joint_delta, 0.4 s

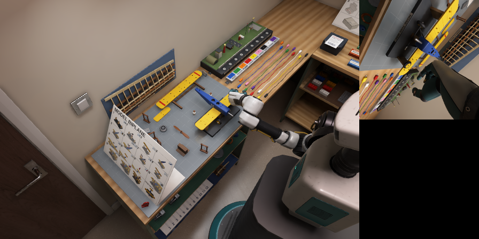R joints -4 20 120 -22 -78 -56, 396 -450 1035, 14 -94 -32, 81 29 -51, 13, tips 15 27 124, 16 66 125, 6 43 74, -10 40 66, -21 39 60. Torso joints 449. Base. Camera 212 444 2071, 30 -48 -82, -87 -48 -4

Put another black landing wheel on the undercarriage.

R452499526501537333501t500501500i500501500m500500500r500500500l500499499 B500500500
